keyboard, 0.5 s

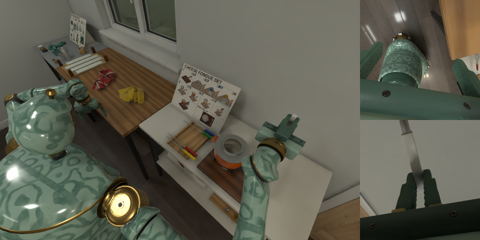R 335 398 342, 69 -6 72, -73 0 69, 12. L -524 685 650, 0 100 -1, 97 0 25, 110. Base. Camera 824, -3 75 67, 100 4 0

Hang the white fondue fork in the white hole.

R> d22 f8 s20 l1 x12
